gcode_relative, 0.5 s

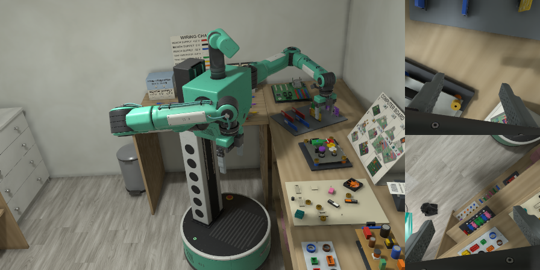R 383 -454 358, 0 0 -100, 0 100 0, 110. L 451 406 132, 0 1 -100, 60 80 0, 77. Base. Camera 935 -1310 1085, -53 68 -51, 82 56 -11

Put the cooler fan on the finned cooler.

T1 G91 G1 X0.2 Y-0.7 Z-0.3
T2 G91 G1 X80.0 Y-119.5 Z-2.5 A0.0 B0.2 C5.7 S77.3
